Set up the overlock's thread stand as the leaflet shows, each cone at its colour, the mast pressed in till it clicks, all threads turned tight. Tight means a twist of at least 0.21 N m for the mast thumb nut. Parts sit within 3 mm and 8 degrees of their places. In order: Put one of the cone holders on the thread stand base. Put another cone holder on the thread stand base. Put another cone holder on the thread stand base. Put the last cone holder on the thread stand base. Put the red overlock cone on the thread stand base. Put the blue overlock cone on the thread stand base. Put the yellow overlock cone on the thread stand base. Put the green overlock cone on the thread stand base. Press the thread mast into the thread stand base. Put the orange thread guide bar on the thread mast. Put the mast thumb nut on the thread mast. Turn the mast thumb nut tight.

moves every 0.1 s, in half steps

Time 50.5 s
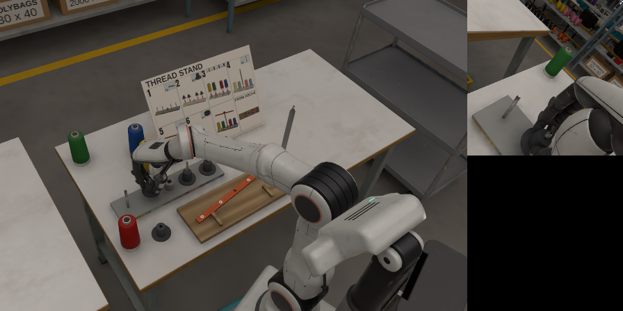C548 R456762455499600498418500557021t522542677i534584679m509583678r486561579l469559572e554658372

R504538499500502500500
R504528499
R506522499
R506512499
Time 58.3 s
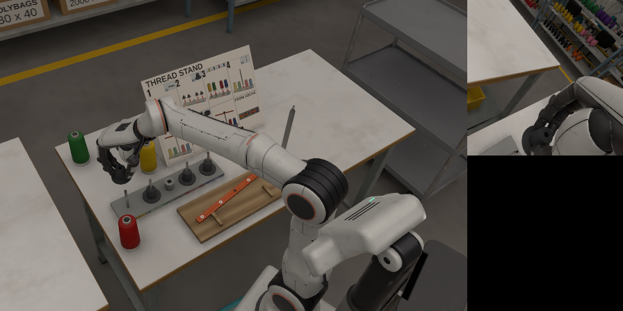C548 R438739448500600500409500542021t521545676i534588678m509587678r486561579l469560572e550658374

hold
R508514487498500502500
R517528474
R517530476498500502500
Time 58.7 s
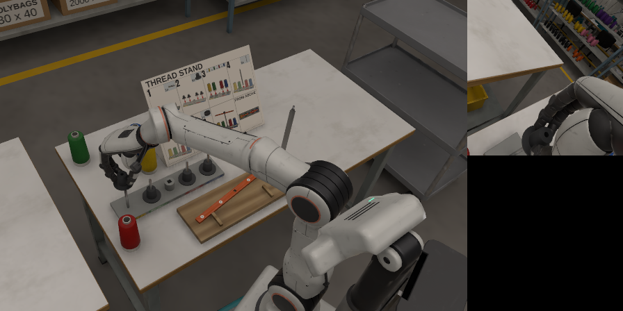C548 R440742445499600499409500542021t521545676i534588678m509587678r486561579l469560572e552658373

R512524482
R507522491498500500500
R503520496
R502520500
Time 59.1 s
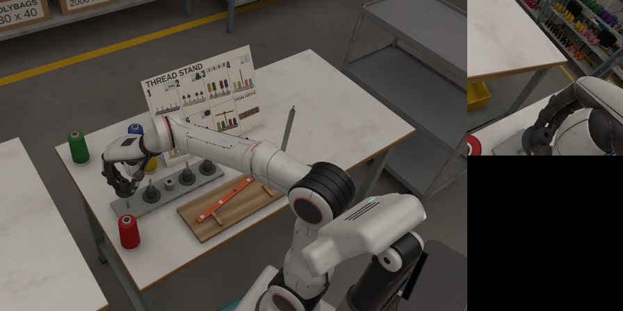C548 R441748443499600498409500542021t521545676i534588678m509587678r486561579l469560572e553658372

R502524500
R502536500
R504548499
R504558499
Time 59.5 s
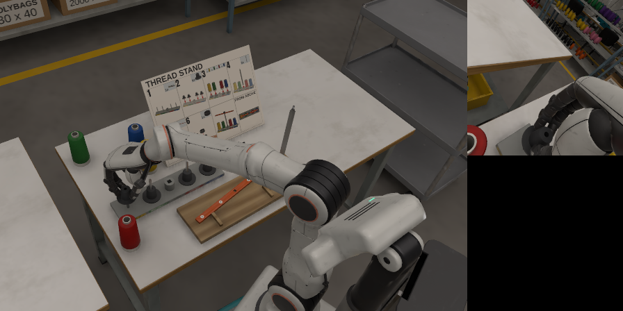C548 R441757443499600498409500542021t521545676i534588678m509587678r486561579l469560572e551658374

R504558501
R504550501
R504538499500502500500t502514496i498491497
R504528499
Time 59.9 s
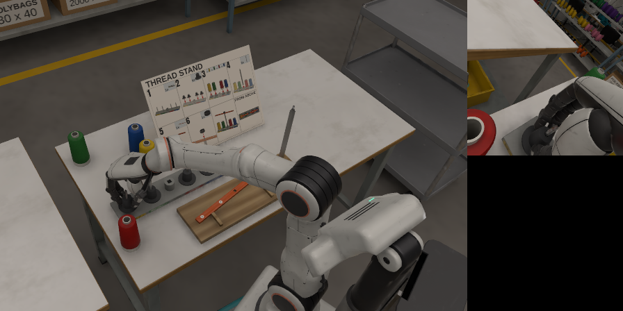C548 R441767443499600498410500543021t522546676i534589678m509587678r486561579l469560572e547658376

R504522499
hold
R504502499
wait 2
R504504499t500507498i499495499m500497499
Rt500499500i500499500m500499500
Ri500501500m500501500
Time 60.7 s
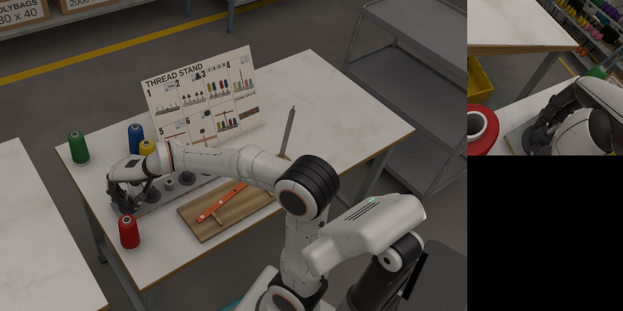C548 R441769443498600498410499543022t522545676i534589678m509587678r486561579l469560572e546659377

Rt500499500i500502500m500502500
Rt500498500i500502500m500502500
R502494500t500497500i500502500m500502500
R502472500t500492500i499508499m500509500r500498505l501498504
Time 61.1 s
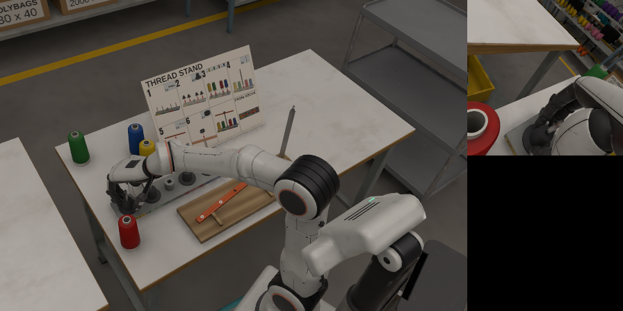C548 R441770443499600498410500543027t522543677i534592678m509590678r486561579l469560572e547659377

R500448500t500487500i499514499m500515500l500498504
R500426500t500484500i500516500m500517500r500496506l501497508
R502416498t499483500i500515500m500516500r500498507l500499505
R503412490500500500500t499483500i500515500m500515500r500499506l500500504
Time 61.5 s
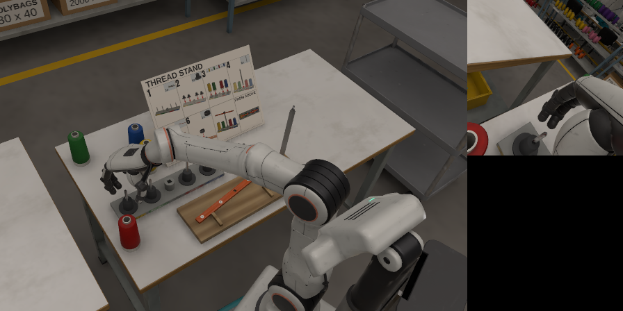C548 R441755443498600498410499543065t522524677i534611678m509610678r486557588l469556580e551658373

R505418475500502500500i500509500r500501505l501500502
R510438442500508498500r500500503l501500502
R514460411500514498500r500500503l501500502
R517476401502516498500l500500502
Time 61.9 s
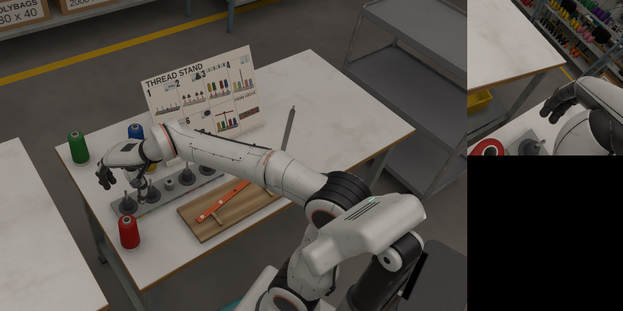C548 R443742431498600499413499549085t521513677i534620678m509620678r486557593l470556583e562657366

R517482405502514498500l500499502
R516486421499512496500
R511490444497508496500
R504496471
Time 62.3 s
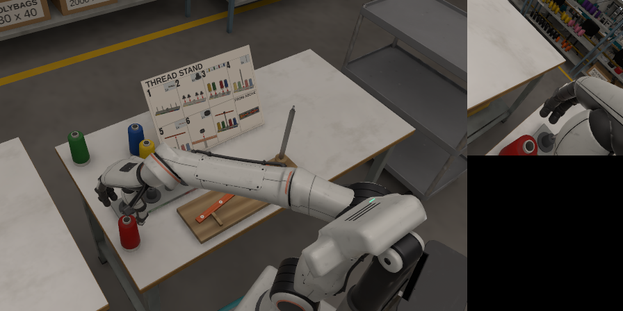C548 R446738414499600501418499558086t521513677i534620678m509620678r486557594l469555585e573659362

Rl501500500
hold
R502500500500500500500
hold
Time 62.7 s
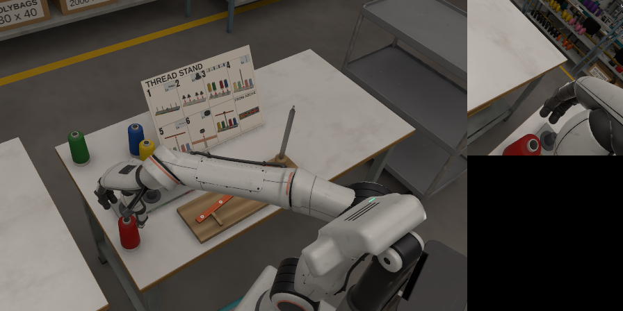C548 R446738413500600500418500558086t521513677i534620678m509620678r486557594l470556585e573659362

hold
R502522502t500503500i500497500m500497500
R504546503t500505500i500495500m500495500
R504560503t500505500i500495500m500495500
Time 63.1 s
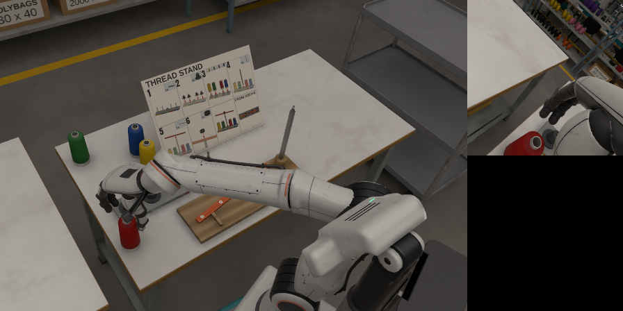C548 R447741413500600500418500558082t521514677i534618678m509618678r486557594l470556585e572659363

R502560502t500505500i500495500m500495500
R502554500t500504500i500495500m500495500
R502538500t500504500i500495500m500495500
R502520500t500504500i500495500m500495500
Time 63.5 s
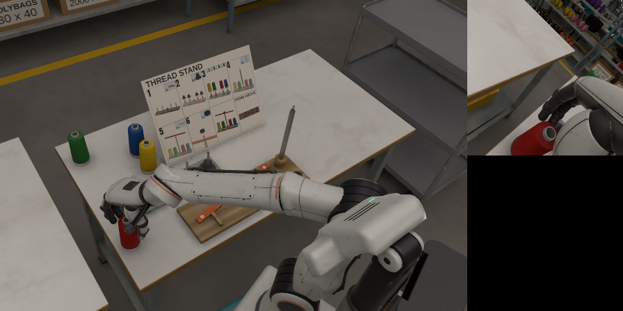C548 R447755414500600500418500558068t521521677i534611678m509610678r486557594l470556585e569658364

Rt500504500i500495500m500495500
Rt500504500i500495500m500495500
Rt500504500i500495500m500495500
Rt500504500i500495500m500495500
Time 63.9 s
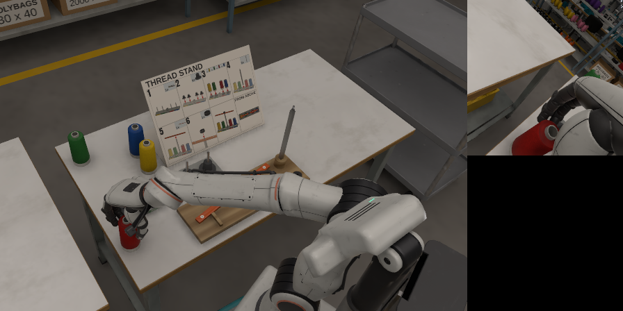C548 R447755414500600500418500558057t521526677i534604678m509604678r486557594l470556585e569658364

Rt500504500i500495500m500495500
Rt500504500i500495500m500495500
Rt500504500i500495500m500495500
Rt500505500i500495500m500499500
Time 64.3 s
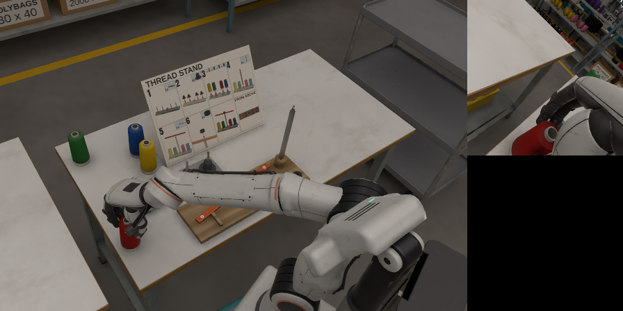C548 R447755414500600500418500558046t521531677i534598678m509598678r486557594l470556585e569658364

Rt500505500i500501500m500501500
Rt500503499i500498499m500498499
Rt501508498i499494498m500493498r500501497l500500497
Rt501515497i498490498m500490497r500500496l501500496
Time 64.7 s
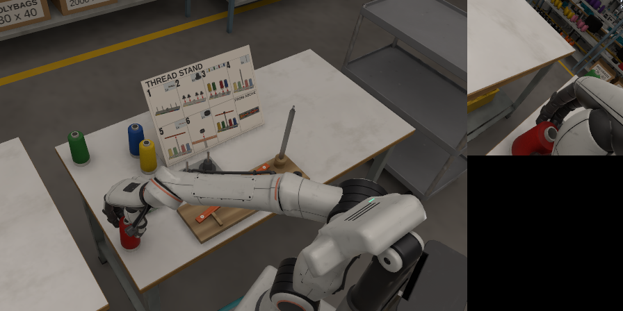C548 R447755414500600500418500558042t521533676i534597678m509597678r486557593l470556584e569658364

Rt501518496i498490498m500491497r500500496
Rr500500496l501501496
Rm500491497r500500496
R502494502r500500496l500501497
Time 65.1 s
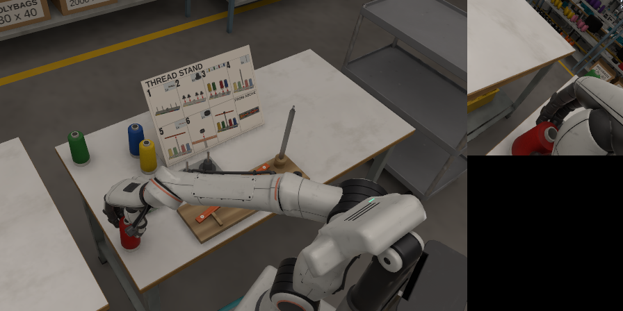C548 R447755414500600500418500558041t521534676i533596678m509596677r486557588l470557578e569658364

R502474502r499501496l500501497
R503450506
R508430517498504500500r500501496l500501497
R516418530498506500500
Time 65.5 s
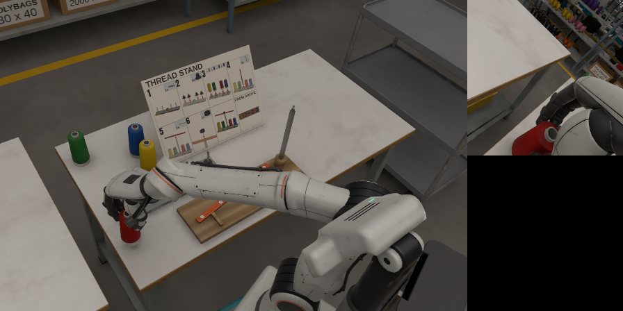C548 R448746415500600500419500559041t521534676i533596678m509596677r486558583l469558575e572659362

R526414547500510498500r500501497l500501498
R534418558500512498500
R540430571500514500500r499502498l500501499
R543442579502514500500
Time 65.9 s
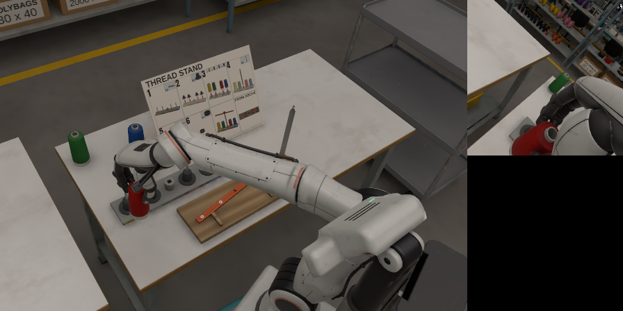C548 R454731425499600499423500564041t521534676i533596678m509596677r486559581l469559573e574659359

R548462584502514498500
R553478592502514498500
R555490594502514498500
R555496594502514498500
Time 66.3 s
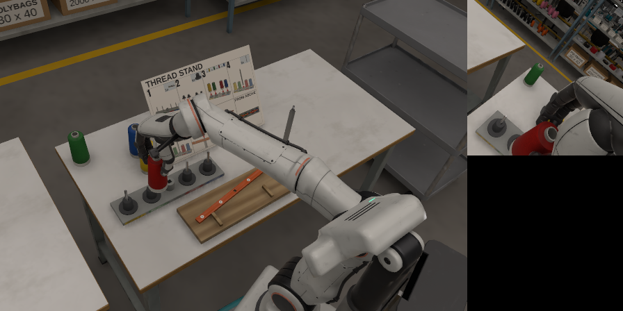C548 R465723444499600499431500572041t521534676i533596678m509596677r486560580l469559572e570659357

R555500594502514498500
R553500594504512499500
R552500590504512499500
R549498582502512498500
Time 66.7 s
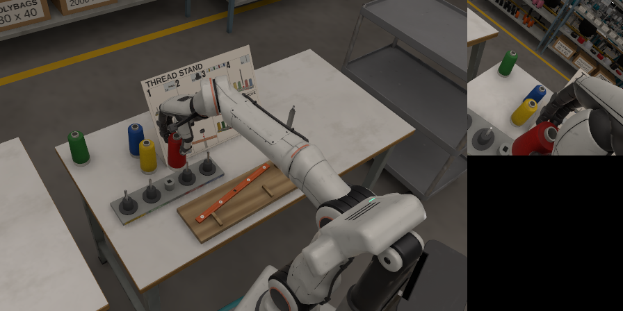C548 R478724466499600499438500579041t521534676i533596678m509596677r486560580l469559572e564658360

R539498565502510498500
R526500545502508500500
R513500524
hold
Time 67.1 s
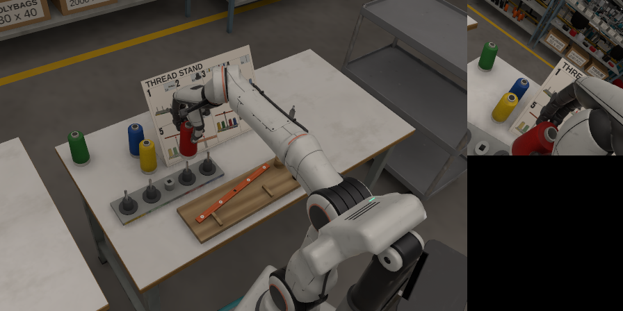C548 R484724477499600499443501582041t521534676i533596678m509596677r486560580l469559572e560657364

hold
hold
R498514486500500498500
R497534476
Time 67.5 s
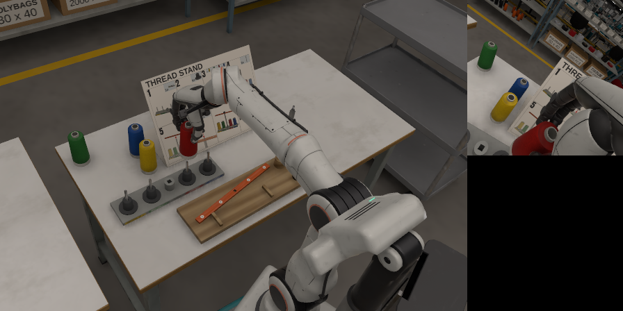C548 R484725476500600499443501582041t521534676i533596678m509596677r486560580l469559572e561657364

R497550480500500498500
R499556492
R502556498498500500500
R502550498
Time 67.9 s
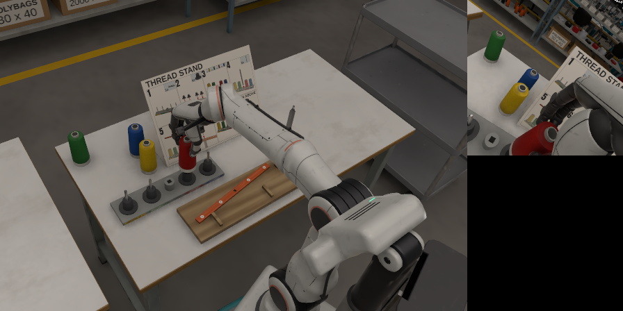C548 R483737473501600498443502582041t521534676i533596678m509596677r486560580l469559572e561658364

R502542500
R502538500
R502534500
R502528498
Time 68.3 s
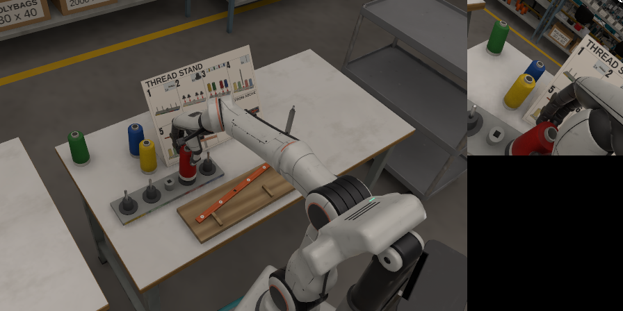C548 R483746473501600498443502582041t521534676i533596678m509596677r486560580l469559572e560657365

R502524498
R502518500
R502508500
hold
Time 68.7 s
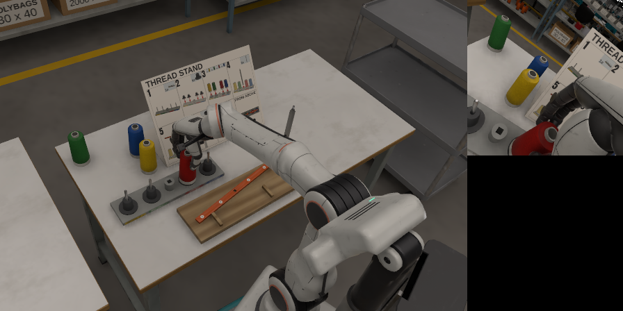C548 R484751473501600498443502582041t521534676i533596678m509596677r486560580l469559572e559657366

hold
R500500500t500509498i500495499m500496499
R500502500t500501500i500499500m500499500
Rt500499500i500501500m500501500
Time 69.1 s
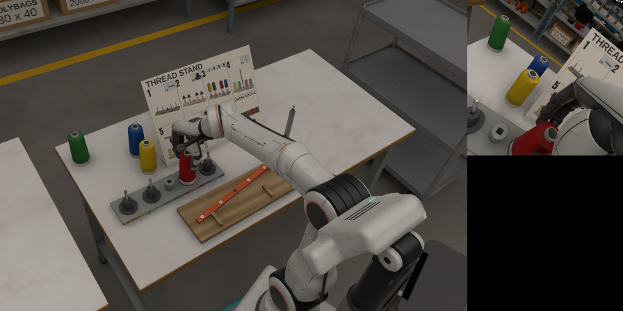C548 R483751473501600498443502582043t521532676i534597678m509597678r486560580l469559572e559657366

Rt500499500i499502500m500502500
R502500500t500498500i500502500m500502500
R502494500t500498500i500503500m500503500
R500474500t500492500i500510500m500511500r500500504l501497503
R500450498t500487500i500515500m500515500r500498505l500498504
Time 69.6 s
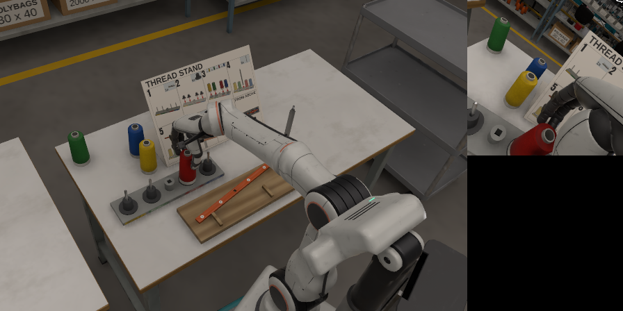C548 R484747473501600498443502582058t521526676i534606678m509606678r486559582l469558574e560657365

R496430499t500484500i500517500m500517500r501496506l501498508
R485422496500496500500m500511500r500498508l501499506
R454452486504484497500i500506500m500506500l500500504
R418488479505474495500i500502500r500501505l500500502
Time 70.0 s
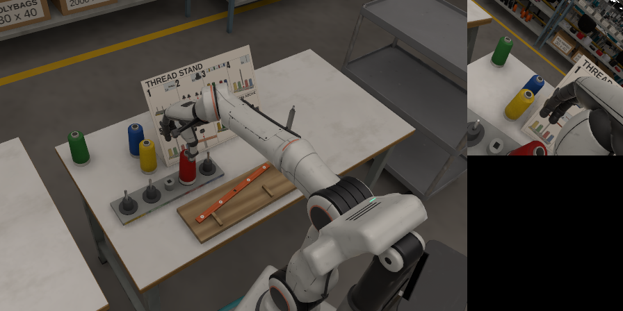C548 R477735471502600501437501577085t521513676i534620678m509620678r486557591l469557581e561657364

R399510485505468493500r500500503l500500502
R393512502505466495500r500500502l501500502
R399508526506466497500l501500502
R405504547508466499500l501499501
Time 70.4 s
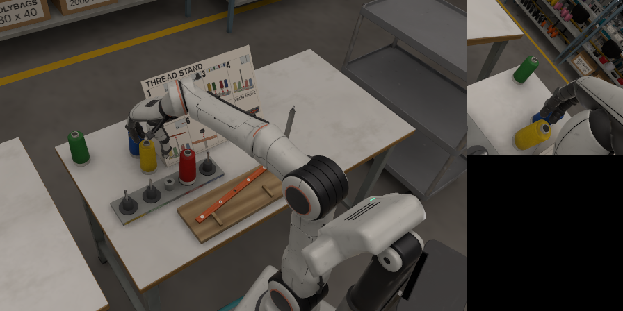C548 R457737473507600505421502561086t521512676i534620678m509620678r486557593l470556584e550658377

R416502566508466499500
R432502578508466501500
R451502587508468503500
R467504587508470503500
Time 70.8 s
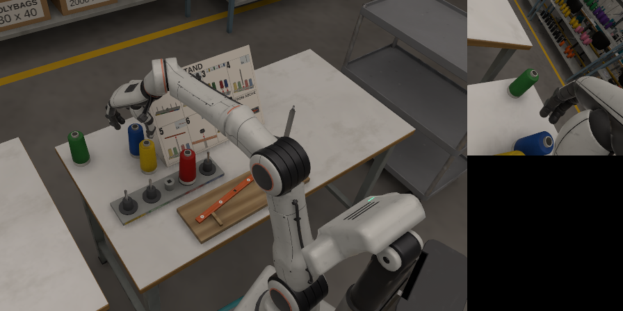C548 R440737492507599513407502536086t521512676i534620678m509620678r486557593l470555584e536664394

R482502575508476503500
R491502556506484503500
R498500529
R501500510502498502500
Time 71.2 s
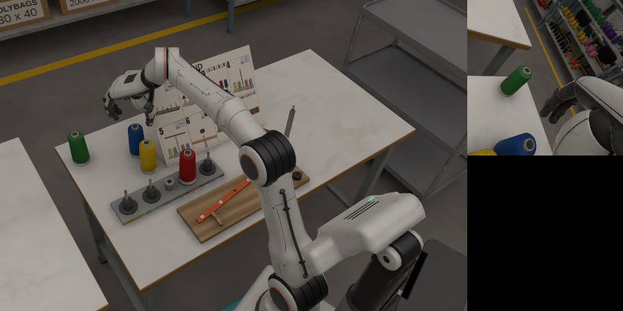C548 R438738502505599516404501526086t521512676i534620678m509620678r486557593l470555584e530670404

R502498500
hold
R502502498t500504500i500497500m500497500
R504520499t500506500i500495500m500495500
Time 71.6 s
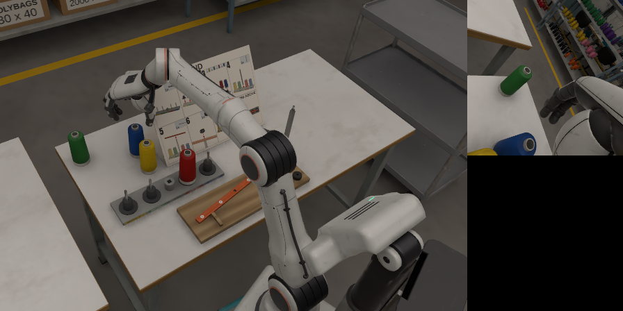C548 R438739502505598517403500526082t521515676i534618678m509618678r486557593l470555584e531670404

R508542501i500495500m500495500
R508558501t500505500i500495500m500495500
R504560499t500504500i500495500m500495500
R502552500t500504500i500495500m500495500
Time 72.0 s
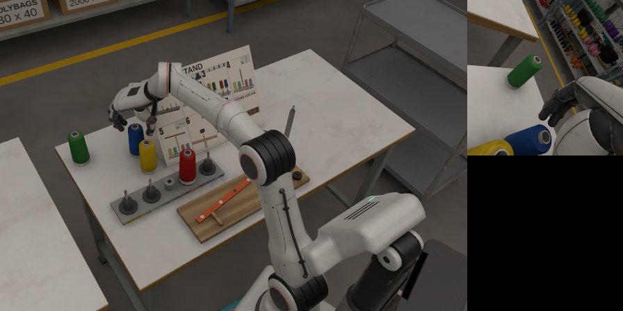C548 R439751502505598517403500526069t521521676i534611678m509611678r486557593l470555584e530671405

R502538500t500504500i500495500m500495500
R504518497t500504500i500495500m500495500
R502504498t500504500i500495500m500495500
Rt500504500i500495500m500495500
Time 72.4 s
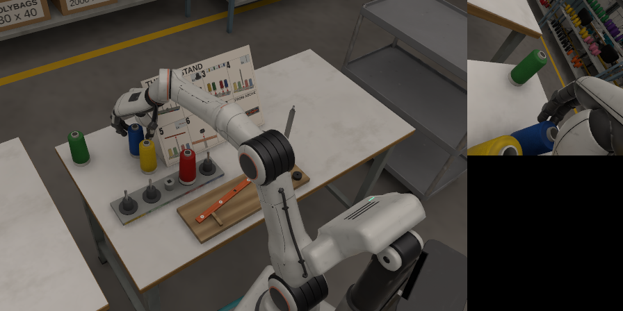C548 R439755502504598517403500526058t521526676i534605678m509605678r486557593l470555584e530671406

Rt500504500i500495500m500495500
R502500498500502500500t500504500i500495500m500495500
Rt500504500i500495500m500495500
R502498498500500500500t500504500i500495500m500495500
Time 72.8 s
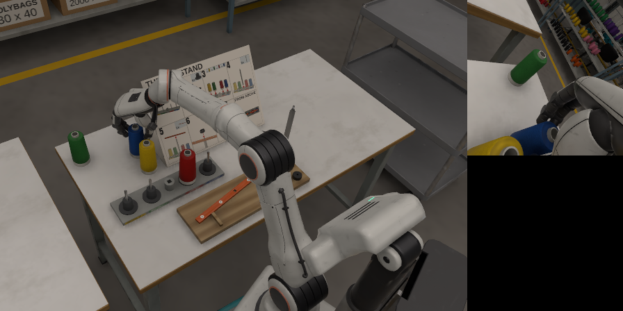C548 R439755502505598517404500527047t522530676i534599678m509598678r486557593l470555584e530671405

Rt500504500i500501500m500495500
R502498500t500504500i500502500m500495500
Ri500497499m500499499
Rt500510498i499492499m500496498r500501497l500501497
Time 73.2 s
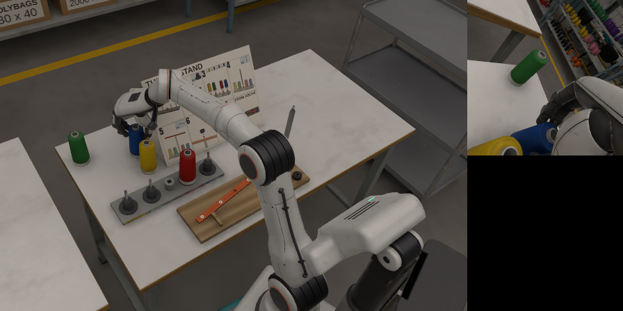C548 R439755502505598517404500526044t522532677i534599678m509596678r486557593l470555584e530671406

Rt501516496i499490498m500492496r500500496l501500496
Rt501517496m500491497r500500496l501501496
Rt501518496i499490498m500490497r500500496l501501496
Rr500500496
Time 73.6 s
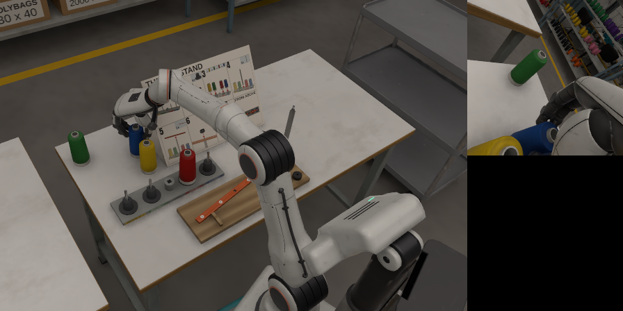C548 R439755502505598517404500527041t522534676i534597678m509596677r486557588l470557579e530671406

Rr500501496l500501497
R500494498r500501496l500501497
R499476496
R495452495r499501496l500501497
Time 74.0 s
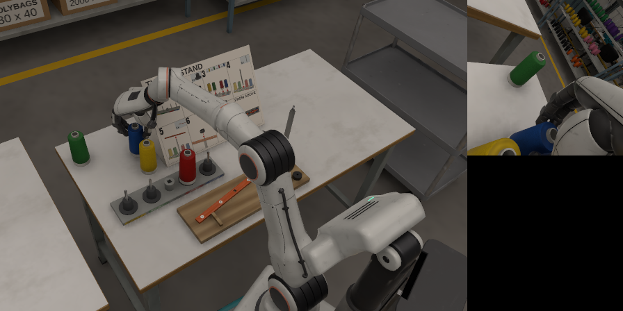C548 R439754502505598517404500527041t522534676i534596678m509596678r486558583l470558575e530671405

R486430488
R477416481
R475412479r500502499l500501499
R477412477
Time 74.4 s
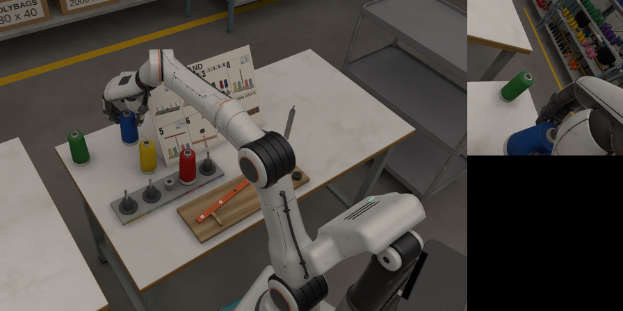C548 R434735498505598517404500527041t522534676i534596678m509595678r486559580l469560573e530670403

R485412476500502500500
R501414474500508500500r499502499
R526422470500518500500
R552434469500524500500
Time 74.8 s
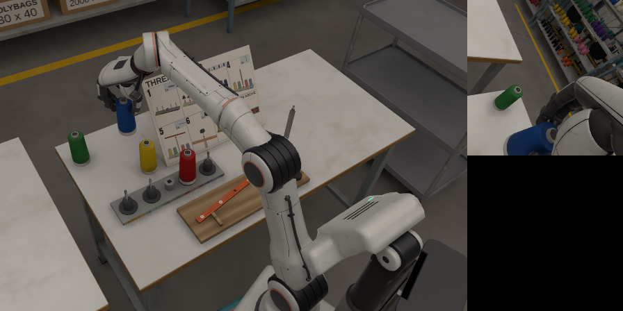C548 R435719493506598517406500534041t522534676i534596678m509595678r485561580l469560572e532667398

R573456472500528500500
R584472477498532500500
R588484480498532498500
R591488484500530498500
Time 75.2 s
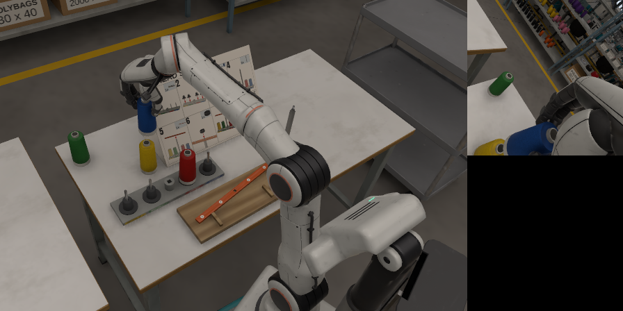C548 R452712488509599515416499555041t522534676i534596678m509595678r485561579l469560572e544660385

R593492487500528498500
R594496493500528498500
R595502499499526496500
R593506504499524496500
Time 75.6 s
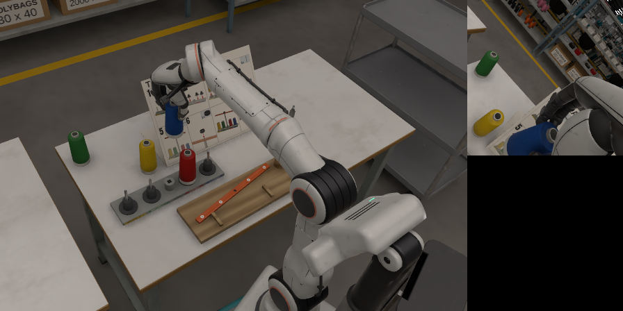C548 R475711486511599513432499573041t522534676i534596678m509595678r485561579l469560572e554658374

R592512506497522496500
R590520506497520496500
R579532505500514498500
R569542505500510498500
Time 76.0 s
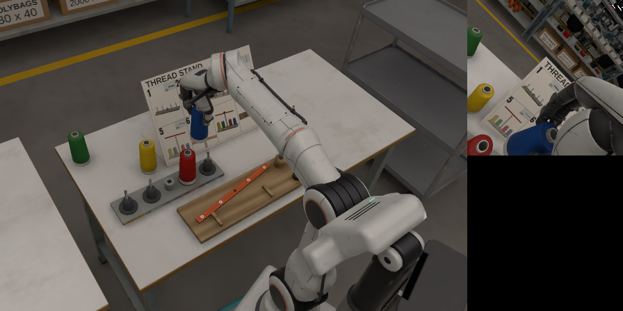C548 R494717487513599510442499581041t522534676i534596678m509595678r485561579l469560572e559657366

R553542503
R537534503
R518518502
hold
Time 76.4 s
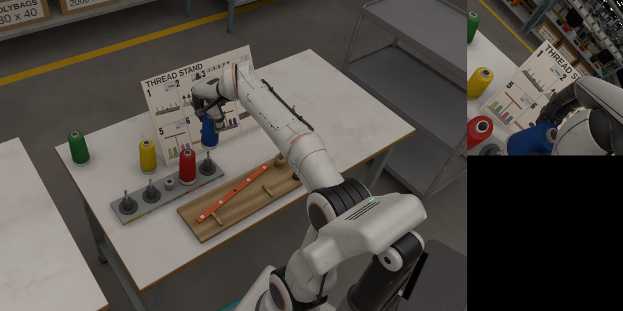C548 R500723487514599509443500582041t522534676i534596678m509595678r485561579l469560572e560657364

hold
hold
R499518490
R498538484498500500500
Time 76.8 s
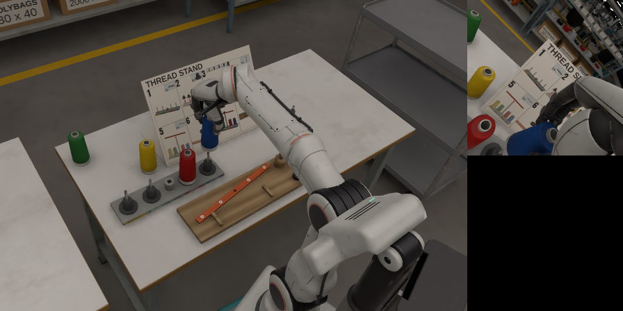C548 R500726486514599509443500582041t522534676i534596678m509595678r485561579l469560572e560657363

R500554486
R501558494
R501556496
R502546498
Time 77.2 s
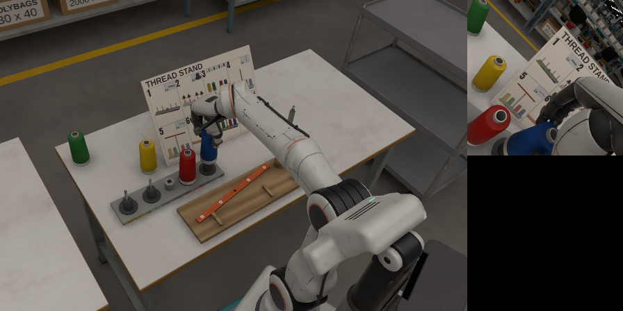C548 R500737485514599509443501582041t522534676i534596678m509595678r485561579l469560572e560658363

R502540498500502500500
R502538500
R502534500
R502528500
